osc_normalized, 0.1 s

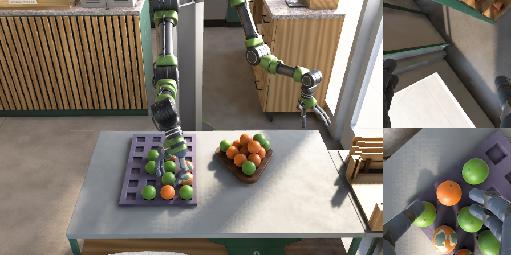R 683 -647 866, 10 -32 -94, -96 -30 0, 59, tips 0 -39 146, 12 38 147, -12 38 147. L 687 221 704, 57 0 -82, -82 0 -57, 126, tips 0 75 145, 12 -74 147, -12 -74 147. Camera 1500 -1181 1781, -64 50 -59, 62 79 -1

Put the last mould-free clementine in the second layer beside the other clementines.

[0.000, 0.000, 0.000, 0.001, -0.003, -0.009, 0.05, 0.000, 0.000, 0.000, 0.000, 0.000, 0.000, 0.000, 0.000, 0.000, 0.000, 0.000, 0.000, 0.000, 0.000, 0.000, -1.00, 0.000, 0.000, 0.000, 0.000, 0.000, 0.000, 0.000, 0.000, 0.000]
